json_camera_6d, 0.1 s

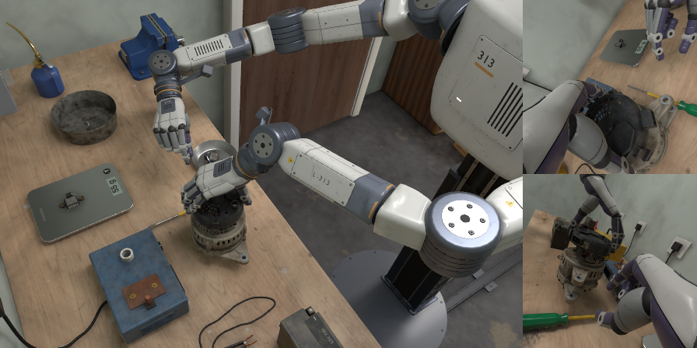R -173 -45 1036, 24 90 36, 2 37 -93, 20, tips 15 23 125, 15 72 126, 6 43 74, -10 40 66, -22 39 59. L -92 53 914, -6 64 77, 100 5 4, 96, tips 14 16 122, 20 -106 123, 4 -106 125, -13 -101 122, -28 -99 105. Base. Camera 914, 6 -64 -77
{"right": {"position": [-0.173, -0.045, 1.036], "rotation": [0.972, -0.225, -0.069, 0.019, 0.366, -0.930], "gripper": 0.020, "thumb": [0.015, 0.023, 0.125], "index": [0.015, 0.072, 0.126], "middle": [0.006, 0.043, 0.074], "ring": [-0.010, 0.040, 0.066], "little": [-0.022, 0.039, 0.059]}, "left": {"position": [-0.092, 0.053, 0.914], "rotation": [0.015, -0.771, 0.637, 0.998, 0.049, 0.036], "gripper": 0.096, "thumb": [0.014, 0.016, 0.122], "index": [0.020, -0.106, 0.123], "middle": [0.004, -0.106, 0.125], "ring": [-0.013, -0.101, 0.122], "little": [-0.028, -0.099, 0.105]}, "base": [0.000, 0.000, 0.000]}

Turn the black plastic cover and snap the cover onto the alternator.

{"right": {"position": [-0.173, -0.045, 1.036], "rotation": [0.972, -0.226, -0.069, 0.019, 0.366, -0.930], "gripper": 0.020, "thumb": [0.015, 0.022, 0.124], "index": [0.015, 0.071, 0.125], "middle": [0.006, 0.043, 0.074], "ring": [-0.010, 0.040, 0.066], "little": [-0.021, 0.039, 0.059]}, "left": {"position": [-0.093, 0.063, 0.926], "rotation": [0.015, -0.771, 0.637, 0.998, 0.050, 0.037], "gripper": 0.092, "thumb": [0.013, -0.013, 0.127], "index": [0.019, -0.090, 0.127], "middle": [0.005, -0.094, 0.126], "ring": [-0.012, -0.095, 0.123], "little": [-0.027, -0.100, 0.104]}, "base": [0.000, 0.000, 0.000]}
